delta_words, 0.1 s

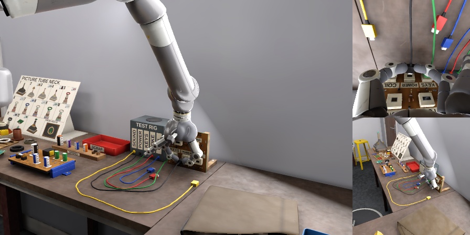R 28 423 1077, 0 98 20, -90 -8 43, 14, tips 0 -21 158, 30 124 158, 0 16 160, -30 122 159. Base. Camera 465, 1 23 97, 100 -3 0

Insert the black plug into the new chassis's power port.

R close 14t500509495i500503497m500485492r500504497 B500500500
